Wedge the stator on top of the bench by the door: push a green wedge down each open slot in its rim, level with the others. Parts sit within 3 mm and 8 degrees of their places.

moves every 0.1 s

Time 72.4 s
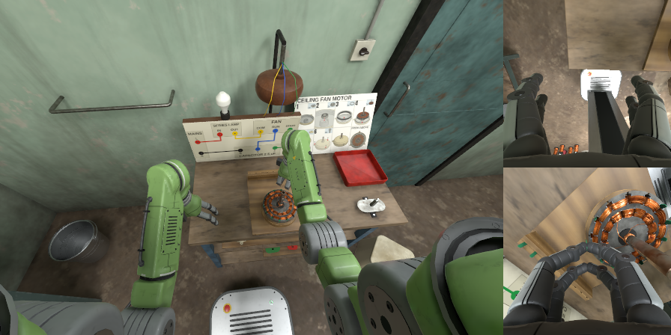C553 R536679365501600501451501413000t519495645i518505646m482504645r482495645e544628289 L451661316500600500599500511126t518574647i518426647m482426647r482574647e450621243

R501511494500506500500
R501508499500503500500
R500503499
hold
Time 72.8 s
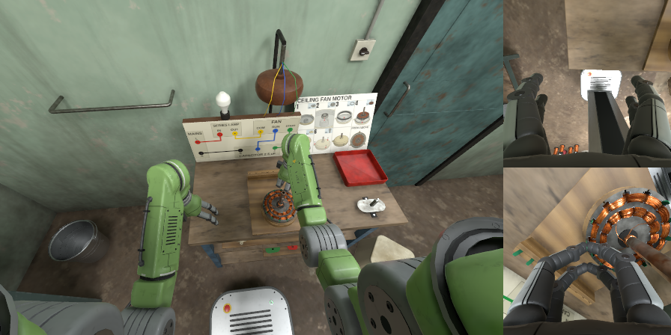C554 R536683363500600500446501416000t519495645i518505646m482504645r482495645e544630287 L451661316500600500599500511126t518574647i518426647m482426647r482574647e450621243

hold
R500500497
R500501496500501500500
R500502497
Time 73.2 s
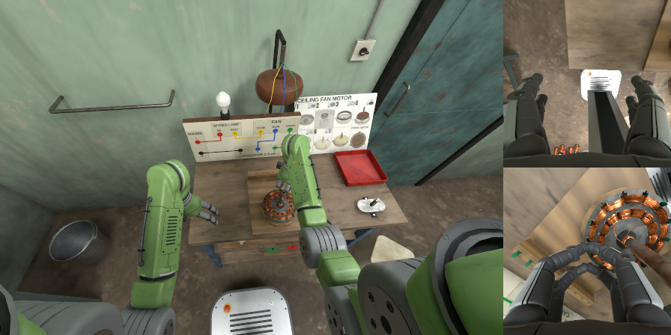C553 R536683363500600500445500416000t519495645i518505646m482504645r482495645e544630286 L451661316500600500599500511126t518574647i518426647m482426647r482574647e450621243

hold
R500500499
hold
hold
R500501499
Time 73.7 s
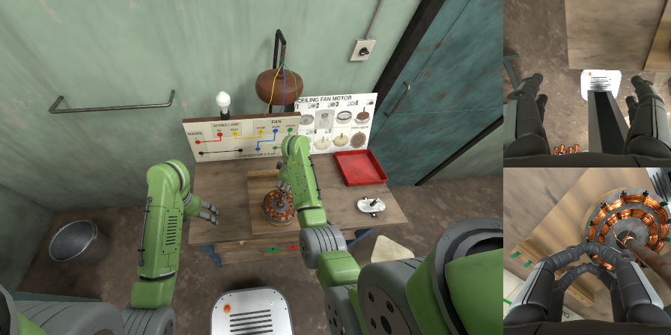C554 R536683362500600500445500416000t519495645i518505646m482504645r482495645e544630286 L451661316500600500599500511126t518574647i518426647m482426647r482574647e450621243

R499502499
R499504499
R500505499
R501506499
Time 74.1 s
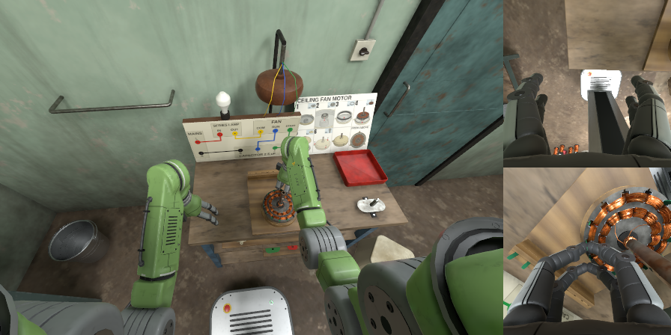C553 R536685363501600500445501416000t519495645i518505645m482504645r482495645e544631286 L451661316500600500599500511126t518574647i518426647m482426647r482574647e450621243

R501506498
R500505498
hold
hold
hold
